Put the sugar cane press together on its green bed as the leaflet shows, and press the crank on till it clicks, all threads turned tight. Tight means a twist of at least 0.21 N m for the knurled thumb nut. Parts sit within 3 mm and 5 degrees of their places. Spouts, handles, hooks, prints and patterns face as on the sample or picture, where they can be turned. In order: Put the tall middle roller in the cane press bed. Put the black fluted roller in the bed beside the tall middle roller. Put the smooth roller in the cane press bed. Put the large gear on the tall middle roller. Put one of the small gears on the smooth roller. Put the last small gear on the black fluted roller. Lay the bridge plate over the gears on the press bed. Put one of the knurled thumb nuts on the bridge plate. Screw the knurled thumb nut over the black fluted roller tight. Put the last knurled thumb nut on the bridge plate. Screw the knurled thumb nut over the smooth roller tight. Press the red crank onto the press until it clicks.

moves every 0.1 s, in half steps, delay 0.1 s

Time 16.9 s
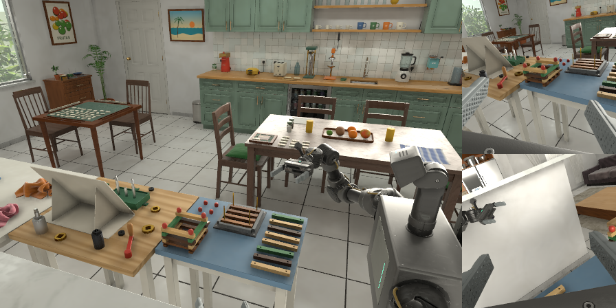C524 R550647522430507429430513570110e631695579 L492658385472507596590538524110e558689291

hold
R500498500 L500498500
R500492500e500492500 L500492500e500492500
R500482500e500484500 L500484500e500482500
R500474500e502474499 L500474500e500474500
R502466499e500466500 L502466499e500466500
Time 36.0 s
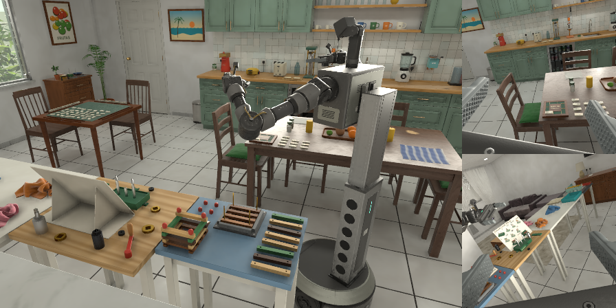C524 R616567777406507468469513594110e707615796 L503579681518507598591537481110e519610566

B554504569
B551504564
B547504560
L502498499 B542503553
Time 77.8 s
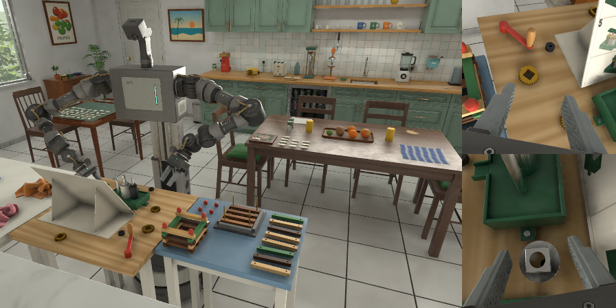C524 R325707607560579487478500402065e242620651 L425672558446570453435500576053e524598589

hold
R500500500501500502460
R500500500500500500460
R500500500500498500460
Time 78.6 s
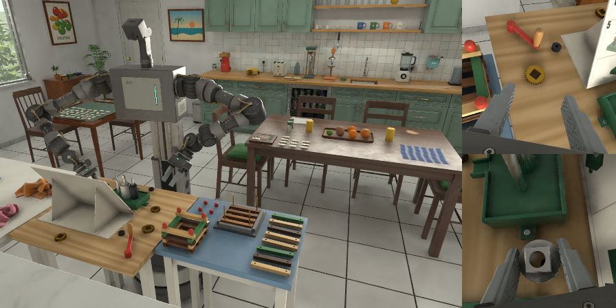C524 R325708607560579487479500402042e243620651 L426672557447571453434500575053e524598589

R500500500500500500490
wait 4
R500484500
R502464499
R514430497
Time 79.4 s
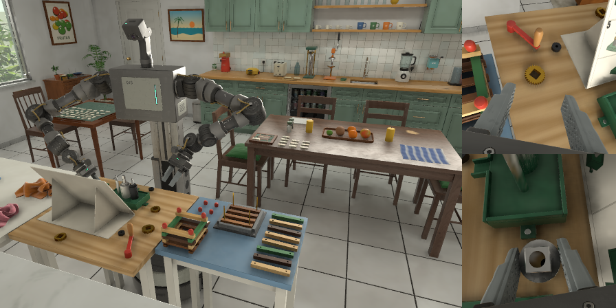C524 R325705607560579487479500402042e242619651 L425672557447571453434500575053e524598589

R526402496
R543390494
R555390491e502460456
R563398490e513464441
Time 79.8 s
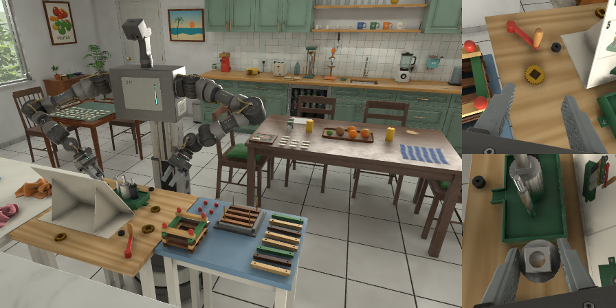C524 R332687606560579487479500402042e241612647 L426672557447571453434501575053e524598589

R567400489e520466432
R573406488e529468422
R575420490e540474416
R568458493e542490427
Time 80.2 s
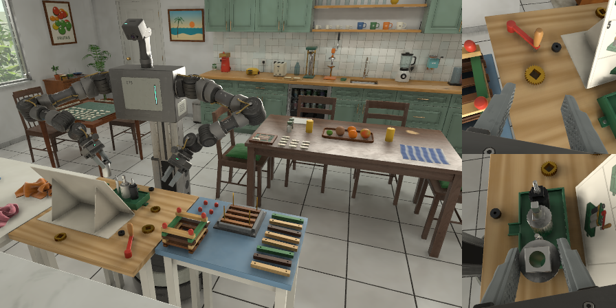C524 R346669604560579487479500402042e246606632 L425672557447571453434500575053e524598589

R554496494e540512450
R529512497e525516475
R511506500e510508492
R499498503500502500500e502502499
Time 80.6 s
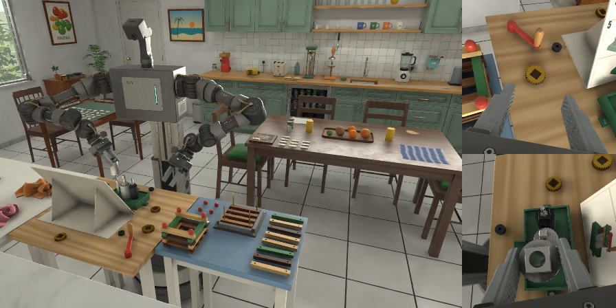C524 R353669603560579487479500402042e251608625 L426672557447571453434500575053e524598589

R499496503e500498500
Re498498501
hold
hold
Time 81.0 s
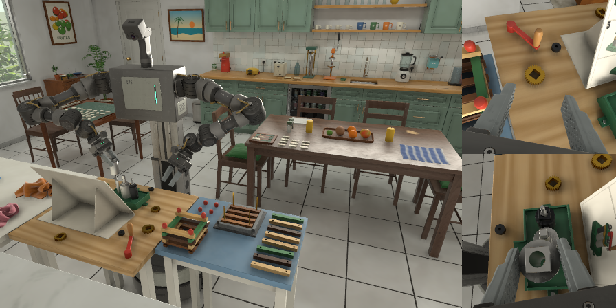C524 R353669603559579487478500402042e251608625 L426672557447571453434500575053e524598589

R498502501499500498500
R499510503499498498500
R499526503
R499538503
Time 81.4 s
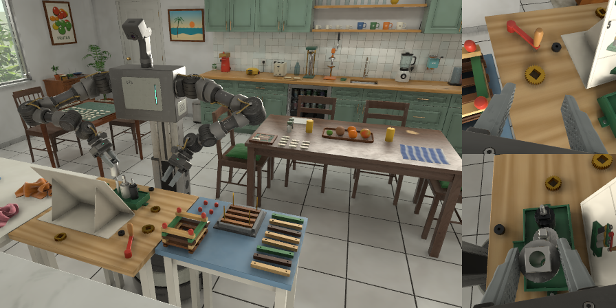C524 R353672603560579487479500402042e251610626 L425672557447571453434500575053e524598589

R498542501
R500538500
R501540502
R499548503e503530514
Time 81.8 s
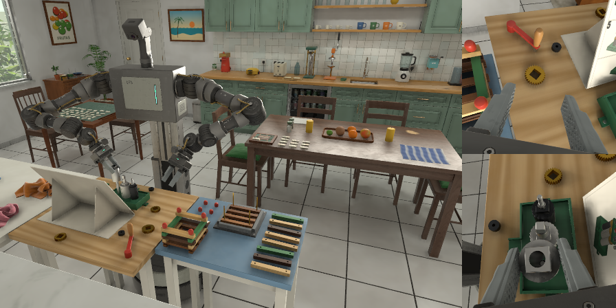C524 R353681603560579487479500402042e252617629 L426672557447571453434500575053e524598589

R500564500e507540519
R498572501e510542520
R500568500e510538520
R500556500e508532516
